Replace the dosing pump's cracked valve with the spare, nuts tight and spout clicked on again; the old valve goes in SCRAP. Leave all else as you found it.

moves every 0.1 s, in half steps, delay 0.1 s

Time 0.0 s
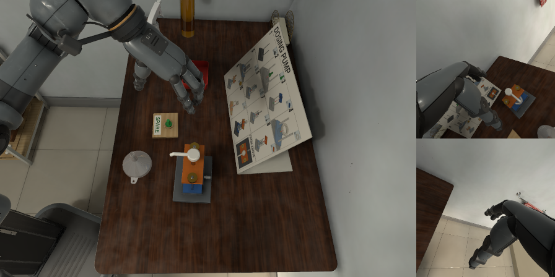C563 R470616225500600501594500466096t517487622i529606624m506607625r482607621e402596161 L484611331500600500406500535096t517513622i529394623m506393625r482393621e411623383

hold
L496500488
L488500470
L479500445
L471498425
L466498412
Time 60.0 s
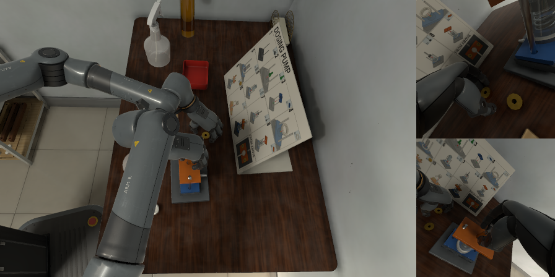C563 R495666323500600500600500509013t517531623i525562625m506560625r486558621e460616231 L507707357501600500408501538045t517484624i526423624m506423625r485423621e397651382

Rt500504500i500495500m500495500r501494500
Rt500504500i500495500m500495500 Lt500499500i500500501
Rt499499500i500495500m500500499
Ri500495500m500501499 Lt500499499
Rt499501500m500499500
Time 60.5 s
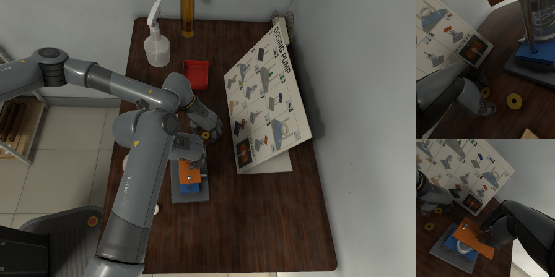C563 R495666323500600500600500509006t517533624i524555625m506556624r487551621e460616231 L507707357501600500408501538044t517483624i526424625m506423625r485423621e397651382

Rt501511497i500497498m500496499r500498500 Li500499500
Rt502517495i500496497m500494498 Lt500501500
Rt502517494i500495497m500494497
Rt502514495m500493497
R500486500m500492497
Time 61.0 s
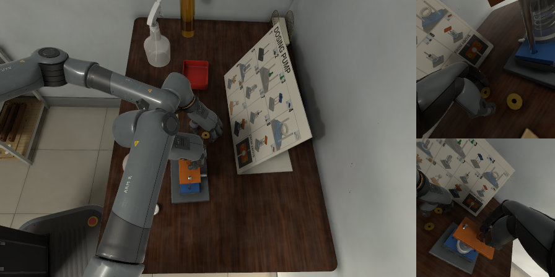C563 R495666323500600500600500509002t517537623i524554624m506556625r487550621e460616231 L507707357501600500408501538044t517484623i526423625m506423625r485423621e397651382

R500466500
R500444500t501512496
R498430501
R499422498500502500500t501513495i500494498m500492496
R500420496t501515495i499493498m500491496 Li500498499m500499500
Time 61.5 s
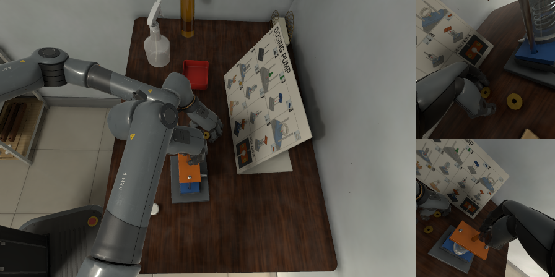C563 R495651323500600500600500508001t518537623i524554624m506556625r487550621e459610231 L507707357501600500408501538044t517484623i526423625m506423625r485423621e397651382

R503440480500504500500t501517494i499492497 L500488500t500506500i501492499m500494500r499494500
R505468459t501518493m500490495 L499468498500498500500t500511500i501485499m500488500r499488500
R508492434500502500500t501518493i499492496r500499500 L501442497500494500500t500511500i501489500
R511506410500504500500m500489495 L501420497500490500500i500495501
R511512399500504500500e499516410 L501406497500486500500
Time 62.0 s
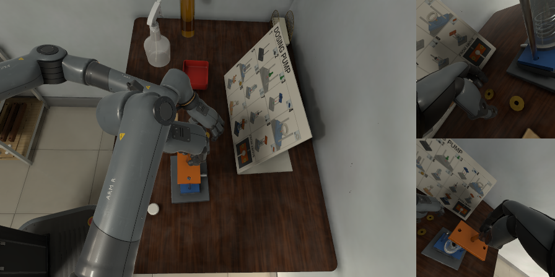C563 R497644310500600500600500505000t518538623i524553623m506556626r487549621e459606219 L507697357501600500406501534067t517494623i528410624m506412625r484411621e396647384

R510514397500504500500 L499400498500484500500
R509518399499504503500 L498402492500482500500
R510524401499504503500 L495402482500480500500
R509540411500506500500 L491414462500480500500
R507562425500506500500 L484428441500480500500
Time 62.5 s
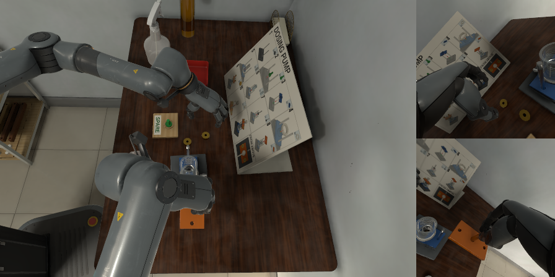C563 R500649285500600500600500502000t518538623i524553623m506556626r487549621e454610195 L506673354501600500402501520068t517495623i527411625m506411625r484411621e397639386

R505580447498504501500 L477450424500480500500e513484495
R503594471498504501500i499493498m500488494 L476468413500482500500e518488490
R501600488500504500500 L474484410499482503500
R499602498500504500500 L472488406499484503500
R500590500500504500500 L475494416500484500500
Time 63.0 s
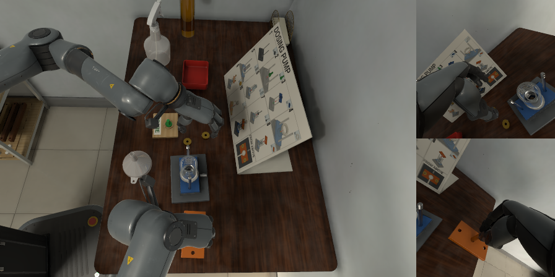C563 R501673275500600500600500498000t518538623i524553624m506556626r487549621e453619189 L500663333500600500400500502068t517495623i527411625m506411625r484411621e402637383

R499574498 L481502431500486500500
R498554501500502500500 L487514455500490500500
R498536501t501517494 L492524477500492500500
R498520501t500508498i500497499m500494498 L496522493
Rt500499500i500501500m500501500
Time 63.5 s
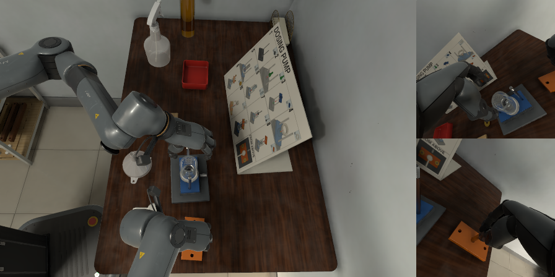C563 R501689276500600500600500495000t518538623i524552624m506556626r487549621e454625190 L496665319500600500400500491068t517495623i527411625m506411625r484411621e406640379

R499504498r500501500
Rt500499500i500502500m500502500r500502500
Rt500499499i500503500m500502499r500503500
Rt500497499i500504500m500503499r500504500 L500500500
Rt500490500i501512501m500511499r499513500
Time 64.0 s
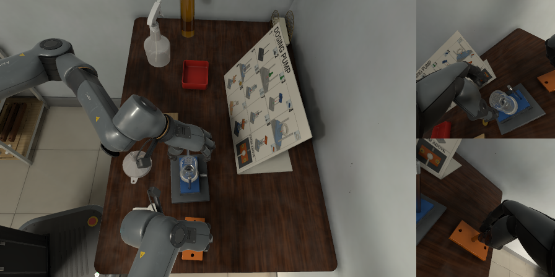C563 R501689275500600500600500495006t518535623i524555624m506559626r487551621e454625190 L496666319500600500400500491068t517495623i527411625m506411625r484411621e406640379

Rt499484500i501515500m500514499r499516500
Rt499488501i501513501m500510500
Rt499494500m500504500r499511500
Rt500501500
Rt500502500
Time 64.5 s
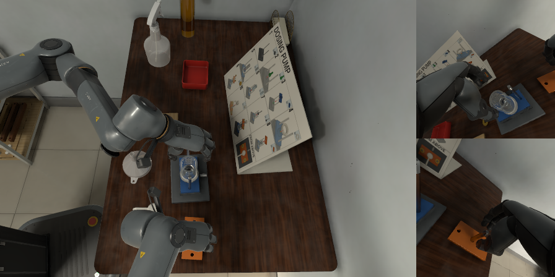C563 R501689275500600500600500495034t517521623i526571625m506571625r485569621e454625190 L496666319500600500400500491068t517495623i527411625m506411625r484411621e406640379

hold
hold
L497518495
L495538491500502500500
L495550491501504502500
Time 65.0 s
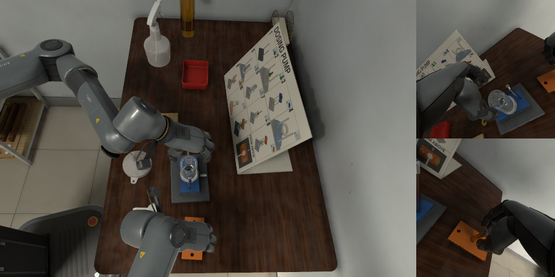C563 R501689275500600500600500495032t517522623i526571625m506571625r485571621e454625190 L495671318500600500400500492068t517495623i527411625m506411625r484411621e406642379

L497552495t500495500i500501500m500503500r500502500
L498548496t500490500i499507500m500508500r501508500
L499536498t500486500i499511500m500512500r501512500
L500520500t500488500i499511500m500512500r501512500
Lt500490500i499511500m500511500r501512500e497496504
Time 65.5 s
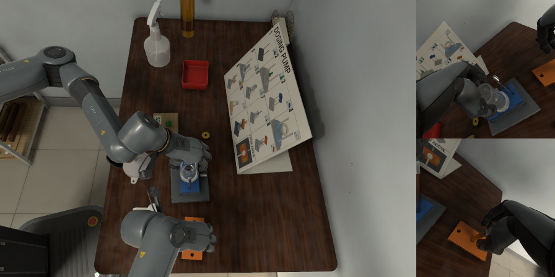C563 R501689275500600500600500495032t517522623i526571625m506571625r485571621e454625190 L495680317500600500400500493046t517484623i526422625m506422625r485423621e404647379

Lt500499500i500501500m500501500r500505500
Lt500491499i500503499m500502499
Lt501483497i500507498m500504498
Lt501480496i499509498m500506498
Lt502479496i499512498m500509498
L500500500r500502500
hold
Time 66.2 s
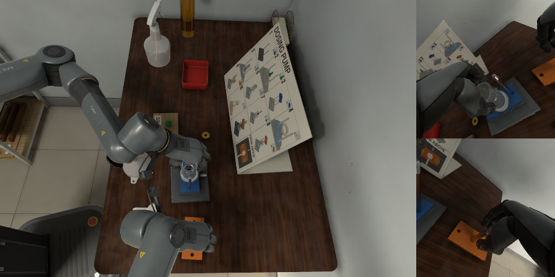C563 R501689275500600500600500495032t517522623i526571625m506571625r485571621e454625190 L495680317500600500400500493043t517482623i526424624m506422624r485428621e404646379

Lr500502500
L500496500
L500476500
L500454500
L501434497
L504430498500502500500
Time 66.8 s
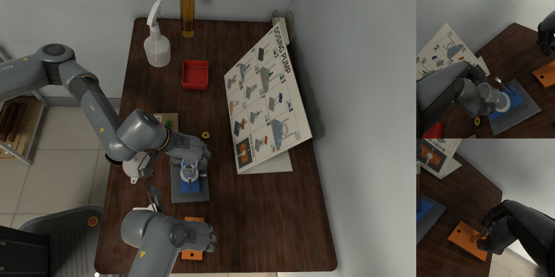C563 R501689276500600500600500495032t517522623i526571625m506571625r485571621e454625190 L495674318500600500400500493043t517482623i526424624m506422624r485429621e406642379

L519444501
L539470504500502500500
L560490511
R500498500 L570502521499504498500
R500478500 L551512543499504498500
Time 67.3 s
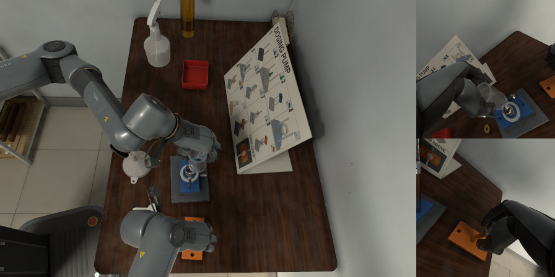C563 R501689275500600500600500495032t517522623i526571625m506571625r485571621e454625190 L505665319499600500400499495043t517482623i526424624m506422624r485429621e412638374

R498454501t500498500i500503500m500502500r500502500 L520520566499504498500e482498521
R497430504t500492500i501508500m500508500r499508500 L493528588500504500500
R499418507500498500500t500487500i501513500m500513500r499513500 L478530598500504500500
R497430524500496500500t500483500i502516500m500517500r498517500 L471532602499504498500
R495450546t500485500i501514500m500514500r499514500 L471534602499504498500
